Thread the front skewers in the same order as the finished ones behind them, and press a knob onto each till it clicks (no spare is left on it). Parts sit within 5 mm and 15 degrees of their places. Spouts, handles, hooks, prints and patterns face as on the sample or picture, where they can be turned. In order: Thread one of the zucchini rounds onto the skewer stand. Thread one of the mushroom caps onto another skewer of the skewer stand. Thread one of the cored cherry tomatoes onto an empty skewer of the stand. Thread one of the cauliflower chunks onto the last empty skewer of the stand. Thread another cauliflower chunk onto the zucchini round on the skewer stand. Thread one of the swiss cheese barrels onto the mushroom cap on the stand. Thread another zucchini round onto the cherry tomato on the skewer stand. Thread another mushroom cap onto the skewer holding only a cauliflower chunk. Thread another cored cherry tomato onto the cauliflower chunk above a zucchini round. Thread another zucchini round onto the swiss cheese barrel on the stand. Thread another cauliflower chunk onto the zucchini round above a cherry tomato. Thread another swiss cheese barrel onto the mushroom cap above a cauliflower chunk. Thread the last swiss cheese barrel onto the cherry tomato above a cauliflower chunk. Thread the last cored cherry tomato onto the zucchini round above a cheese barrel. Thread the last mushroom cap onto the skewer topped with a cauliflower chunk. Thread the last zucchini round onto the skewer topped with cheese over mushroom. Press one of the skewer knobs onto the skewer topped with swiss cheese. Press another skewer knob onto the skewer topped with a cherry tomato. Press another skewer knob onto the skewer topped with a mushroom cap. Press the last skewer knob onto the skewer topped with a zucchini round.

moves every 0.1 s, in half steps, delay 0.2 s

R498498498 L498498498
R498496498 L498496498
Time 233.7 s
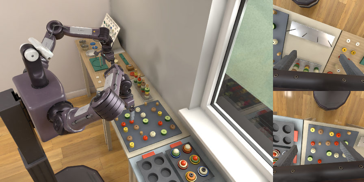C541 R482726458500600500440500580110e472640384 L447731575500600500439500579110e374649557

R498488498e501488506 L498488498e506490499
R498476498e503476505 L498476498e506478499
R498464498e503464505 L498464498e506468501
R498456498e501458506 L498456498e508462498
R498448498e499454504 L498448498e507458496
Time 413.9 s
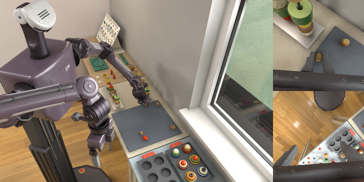C541 R467679364500600500527500596110e402593328 L516790546528587541583500444019e443680551

L453436520500510500500
L433436529500516500500
L419444534500520500500
L413452535500522500500
L411460535500522500500
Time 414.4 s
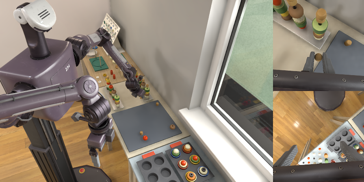C541 R467679364500600500527500596110e402593328 L504776551532586539577500436019e441662560

L410464536500522500500
L410464538500522500500
L410464538500522500500
L408466538500522500500
L408468538500522498500
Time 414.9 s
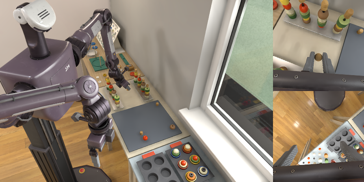C541 R467679364500600500527500596110e402593328 L477764562539587530560501420019e448628558

L410470538500522498500
L412472537500522498500
L427480532500520498500
L443490522500514498500
L470496511500506498500
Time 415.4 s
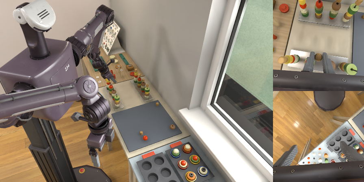C541 R467679364500600500527500596110e402593328 L455757572544587522543500410019e451626557

hold
hold
hold
hold
hold
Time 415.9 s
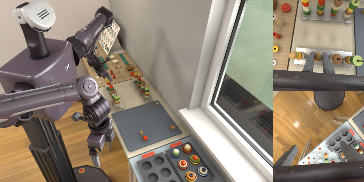C541 R467679364500600500527500596110e402593328 L450757575546587519539500408019e450629558

L496510501
L496520501
L496520499
L498516498
L498516498
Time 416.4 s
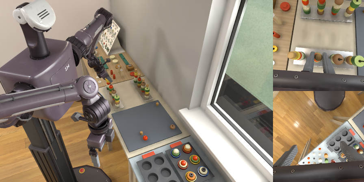C541 R467679364500600500527500596110e402593328 L449760575546587519539499408019e448631559

L497516497
L499514496
L499514496
L499516496
L499518496
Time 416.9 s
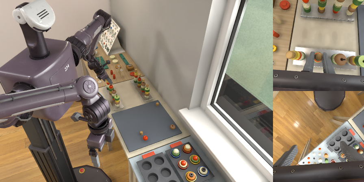C541 R467679364500600500527500596110e402593328 L449763575546586520539500408020e446634560

hold
hold
hold
hold
L499502496
L499496496
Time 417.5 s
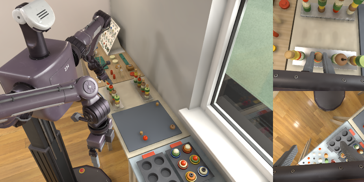C541 R467679364500600500527500596110e402593328 L449764575546586520539501408019e446635561

hold
L499494496
hold
hold
L497498497500500500500
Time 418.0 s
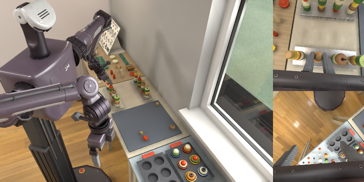C541 R467679364500600500527500596110e402593328 L449764575546587520539500408019e446635561

hold
hold
hold
L498498498500500500500
hold
hold
hold
L498498498500500500514
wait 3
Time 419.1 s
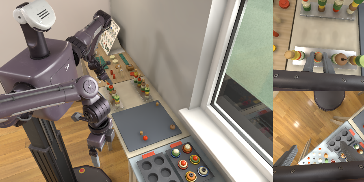C541 R467679364500600500527500596110e402593328 L449764575546587520539500408019e446635561

hold
L498480498
L499454496500500498500
L522444489
L555450478500502500497
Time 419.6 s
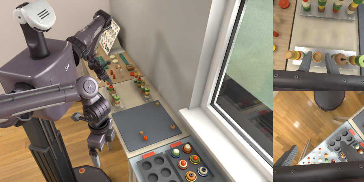C541 R467679364500600500527500596110e402593328 L449762575546587520539500408033e447633560

L580468471
L591488466
L595500465
L595502467
L595500467500502500500e506486490
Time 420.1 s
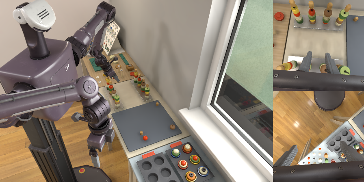C541 R467679364500600500527500596110e402593328 L468753568546587519538500408032e454618553

L595500465e505494495
L597502465e498504502
L597502465e496516509
L595500465500502500500
L593502466
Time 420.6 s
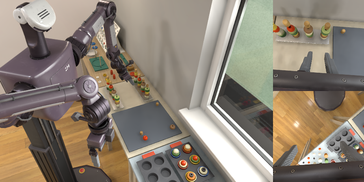C541 R467679364500600500527500596110e402593328 L493754560546587519538500407030e454617552

L591504466
L589502467500502500500
L578508471e457608536
L552520485e430644536
L531528493e426658516
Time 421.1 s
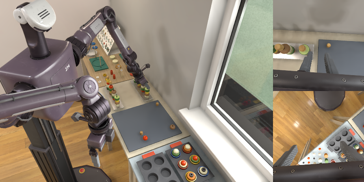C541 R467679364500600500527500596110e402593328 L520755550546587518536500407030e451630558

L528532488e450636494
L526550486
L533574483
L531582481
L523568485
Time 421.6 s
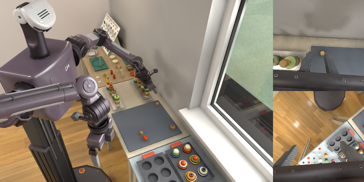C541 R467679364500600500527500596110e402593328 L533767547546587518536500407030e438673557

L513542493
L502514498
hold
hold
hold
